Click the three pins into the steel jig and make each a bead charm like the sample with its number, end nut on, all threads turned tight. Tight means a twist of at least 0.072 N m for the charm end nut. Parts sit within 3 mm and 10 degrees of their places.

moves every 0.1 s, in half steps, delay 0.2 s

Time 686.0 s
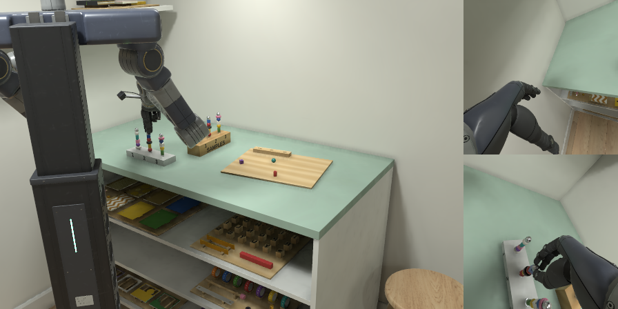C521 R412638686500600500481500598007t514536625i524560625m506555625r490542559l478541554e465613604 L319608662500600500518500402096t515512623i521394624m504394625r487393622l472396602e360608595

Rm500505500r500500501l500500501
Ri500501500m500504500r500498503l500499502
Rt501499500r500499505l501498503
Rm501501500r500499505l501499503
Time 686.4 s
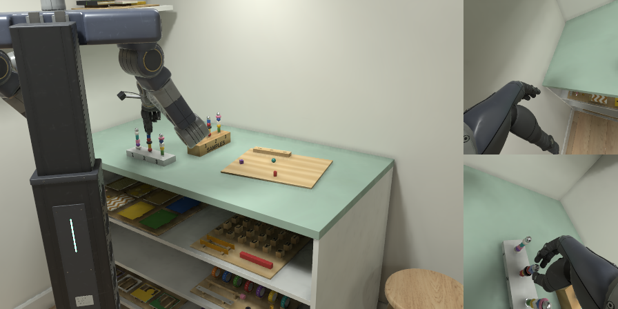C521 R412638686500600500481500598017t514531625i524564625m506561625r490542559l478541554e465613604 L319608662500600500518500402096t515512623i521394624m504394625r487393622l472396602e360608595

Rr500501503l501499503
Rr500500502
Rl500500502
hold
Rr500500501
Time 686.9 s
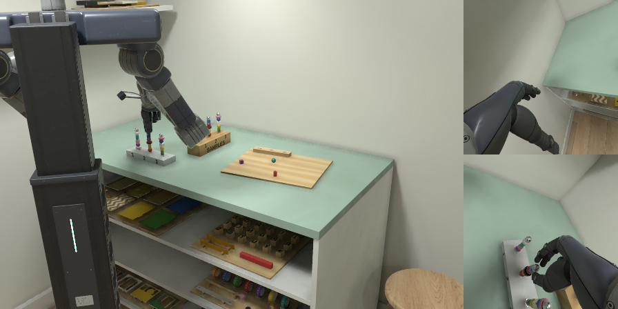C521 R412638686500600500481500598018t515530624i524563625m507563625r490540565l479539559e465613604 L319608662500600500518500402096t515512623i521394624m504394625r487393622l472396602e360608595

R500500498500494500500t500498500i500501500m500502500
R498504498500474500500
R498508498500450500500t500499500
R499504496500430500500
R499500496500418502500
